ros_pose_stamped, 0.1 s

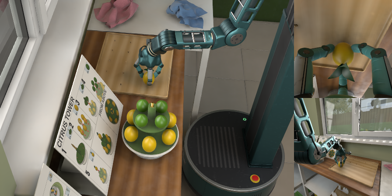R 475 61 40, 0 0 -100, -90 44 0, 43, tips 0 -31 152, 26 15 151, -25 15 151. Base. Camera 504 1354 1320, -1 -68 -74, -100 -2 4
pose: {position: {x: 0.4755, y: 0.0607, z: 0.0401}, orientation: {x: -0.529, y: 0.849, z: 0.001, w: 0.002}}
gripper: {position: 0.0433}
thumb: {thumb_x: 0.0000, thumb_y: -0.0306, thumb_z: 0.1517}
index: {index_x: 0.0258, index_y: 0.0149, index_z: 0.1514}
middle: {middle_x: -0.0255, middle_y: 0.0147, middle_z: 0.1515}
base: {forward: 0.0000, left: 0.0000, turn_left: 0.000}

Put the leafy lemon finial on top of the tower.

pose: {position: {x: 0.4756, y: 0.0607, z: 0.0404}, orientation: {x: -0.529, y: 0.849, z: 0.001, w: 0.002}}
gripper: {position: 0.0287}
thumb: {thumb_x: 0.0000, thumb_y: -0.0215, thumb_z: 0.1484}
index: {index_x: 0.0141, index_y: 0.0077, index_z: 0.1463}
middle: {middle_x: -0.0135, middle_y: 0.0077, middle_z: 0.1475}
base: {forward: 0.0001, left: 0.0000, turn_left: 0.000}
